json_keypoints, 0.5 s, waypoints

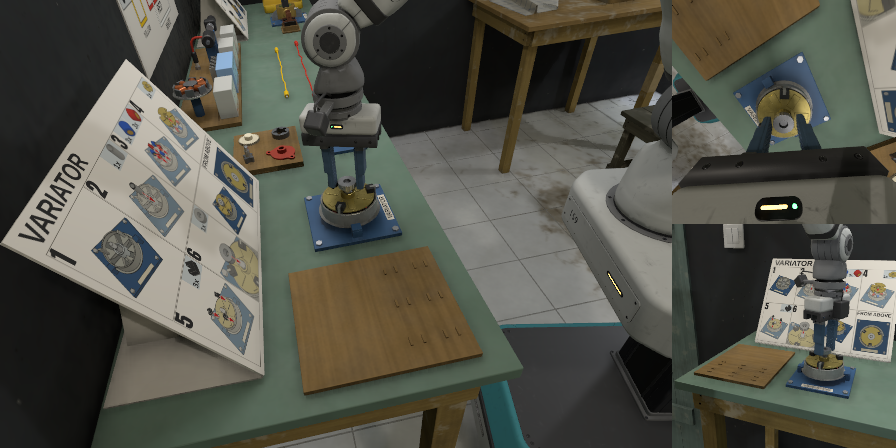R 571 -8 72, -1 0 -100, 98 -19 -1, 35. Camera 531 534 451, 9 -75 -66, -100 -4 -9
{"arm": {"points": [571.8, -8.0, 192.0, 543.7, -2.6, 72.3, 597.5, -12.9, 71.8]}}

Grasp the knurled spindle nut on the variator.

{"arm": {"points": [571.4, -8.1, 191.6, 553.4, -29.6, 71.8, 586.9, 13.7, 71.5]}}
